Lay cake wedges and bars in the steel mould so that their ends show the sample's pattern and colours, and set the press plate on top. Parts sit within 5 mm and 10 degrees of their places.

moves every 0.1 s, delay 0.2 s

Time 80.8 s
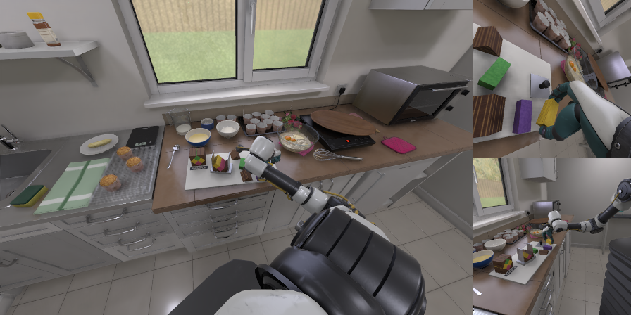C544 R536636381517598493536500593056t515509625i524580625m506580625r490541561l478540555e574610304 E460543

R448474507506493517500
R448475507506493517500t499504500i500497500
R449475508505494517500
R448475508504494517500
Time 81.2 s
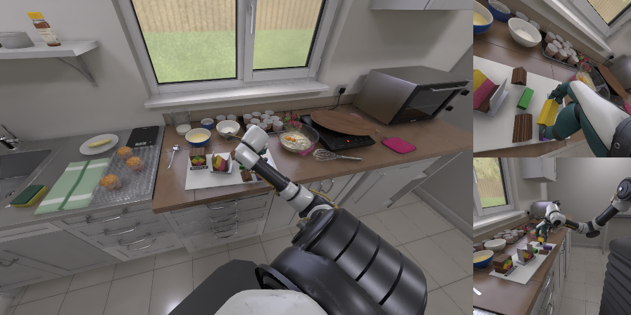C544 R514624384493600502527500596055t515509625i524579625m506579625r490541561l478540555e560615309 E460543

R449476507504494518500
R454482506504493518500t501504500m501497500
R461490505504493519500
R474500504503494517500
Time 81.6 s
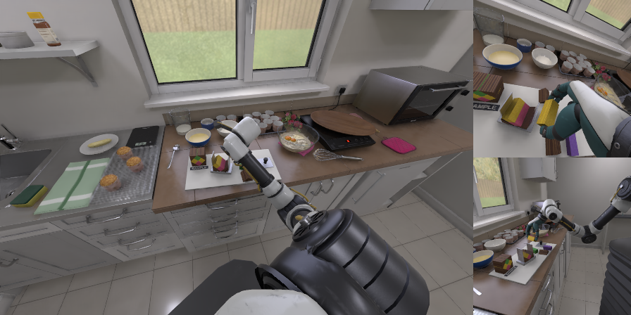C544 R495616388472596505520500598055t514509625i524579625m506579625r490541561l478540555e547618311 E460543

R487508501502496513500
R496509499501497509500
Rt500505500i499498500
hold
